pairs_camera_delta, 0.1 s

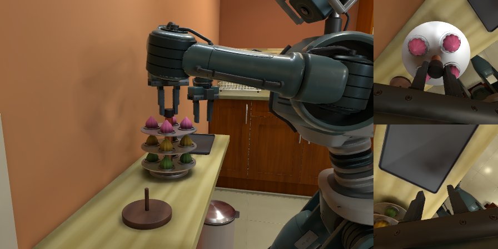R 61 -21 1074, 0 98 20, 86 -10 51, 46. L -53 -41 848, 0 98 21, 93 -7 36, 30. Base. Camera 1188, 1 -98 -21

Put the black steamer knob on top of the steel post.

R: position x=+0 y=+0 z=+0 | L: rotation rx=+0.0 ry=-0.1 rz=+0.0 grip=+15 | base forward=+0 left=+0 turn_left=+0.0
